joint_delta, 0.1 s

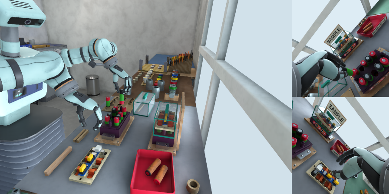R joints 101 77 -70 120 -137 92 -136, 538 -194 135, 0 0 -100, 100 -1 0, 26, tips 13 20 105, 20 58 105, 5 58 105. L joints 107 50 -67 105 102 -109 112, 558 53 162, 0 1 -100, -100 2 0, 12, tips 12 -26 104, 20 -50 105, 5 -53 105. Torso joints 160. Base. Camera 784 -607 426, -16 91 -38, 98 19 5

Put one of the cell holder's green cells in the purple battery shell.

R500500500500500500500499t500500500i500501500m500500500 L508450488452485504503488t501486495i499507498m500507497 B500500500
